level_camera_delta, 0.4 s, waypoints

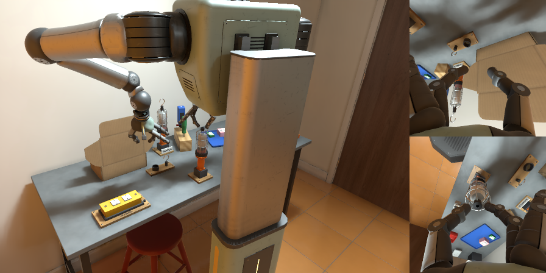R 12 485 1135, 1 100 -1, -96 2 29, 24, tips 0 -22 145, 23 98 133, 0 19 146, -23 96 135. L -241 542 1068, -8 91 41, -98 0 -18, 34, tips 0 27 145, 23 -103 129, 0 -25 147, -23 -102 129. Camera 1518, 2 43 90, 100 -5 0

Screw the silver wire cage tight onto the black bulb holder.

R500500500500428500501t500500500i500504496m500500500r500506495 L500500500500500500501t500500500i500500500m500500500r500499500
